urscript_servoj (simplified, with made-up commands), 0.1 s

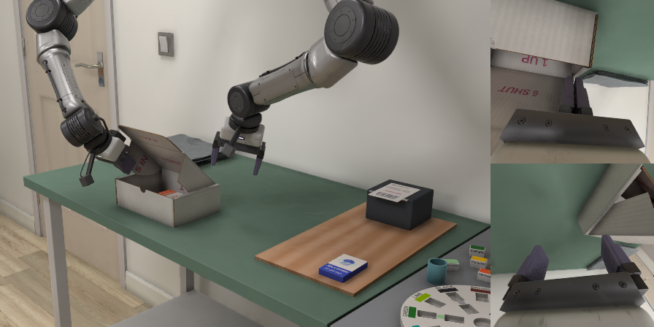R joints -29 48 -73 118 -23 -45 51, -47 -147 950, 11 36 -93, -63 75 21, 89. L joints -47 23 -66 77 -98 -69 131, -153 140 905, 72 2 -69, -4 100 -2, 2. Torso joints 652. Base. Camera -997 -1097 1339, 69 67 -28, 70 -72 1
right: servoj([-0.4987, 0.8441, -1.2713, 2.0660, -0.4069, -0.7905, 0.8835])
right: rq_move(13)
left: servoj([-0.8220, 0.4048, -1.1485, 1.3409, -1.7066, -1.2072, 2.2836])
left: rq_move(250)
set_torso([0.652])
set_base([0.000, 0.000, 0.0000])

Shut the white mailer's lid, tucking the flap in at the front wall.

right: servoj([-0.2398, 0.7857, -1.4105, 2.1060, 0.0390, -0.9515, 0.5748])
right: rq_move(1)
left: servoj([-0.8212, 0.4054, -1.1485, 1.3406, -1.7059, -1.2056, 2.2869])
left: rq_move(255)
set_base([0.000, 0.000, 0.0001])
